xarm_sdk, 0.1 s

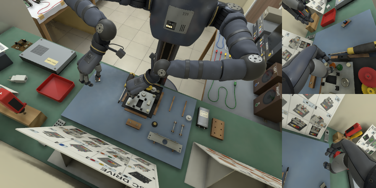R 520 -284 164, 0 0 -100, 87 -50 -1, 20, tips 15 30 124, 24 64 125, 6 65 125, -10 40 66, -21 39 60. L 470 -112 70, 1 1 -100, -39 92 0, 1, tips 15 -35 124, 16 -56 125, 7 -45 64, -10 -42 58, -21 -41 52. Camera 869 -32 708, -54 -6 -84, -26 96 10
right.set_servo_cartesian([520.4, -284.1, 163.7, -179.7, -0.1, 60.1])
right.set_gripper_position(174)
right.move_thumb(15.0, 29.6, 124.4)
right.move_index(24.0, 64.0, 125.4)
right.move_middle(6.1, 64.5, 125.0)
right.move_ring(-9.8, 40.4, 66.1)
right.move_little(-21.4, 39.2, 59.7)
left.set_servo_cartesian([469.9, -112.2, 70.3, 179.8, 0.9, -156.9])
left.set_gripper_position(9)
left.move_thumb(15.0, -34.5, 124.4)
left.move_index(16.1, -56.5, 125.1)
left.move_middle(6.6, -44.7, 64.4)
left.move_ring(-10.0, -42.0, 57.8)
left.move_little(-21.4, -40.8, 52.3)

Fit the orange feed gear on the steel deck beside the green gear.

right.set_servo_cartesian([520.5, -283.7, 163.7, -179.7, -0.1, 60.1])
right.set_gripper_position(176)
right.move_thumb(15.1, 29.5, 124.4)
right.move_index(24.0, 64.1, 125.5)
right.move_middle(6.0, 64.3, 125.8)
right.move_ring(-9.9, 40.5, 65.6)
right.move_little(-21.0, 39.4, 59.1)
left.set_servo_cartesian([469.9, -111.2, 65.0, 179.7, 0.8, -156.9])
left.set_gripper_position(4)
left.move_thumb(15.4, -40.6, 122.9)
left.move_index(17.0, -50.0, 123.2)
left.move_middle(6.5, -44.2, 64.3)
left.move_ring(-10.5, -41.7, 57.5)
left.move_little(-21.0, -40.8, 52.2)
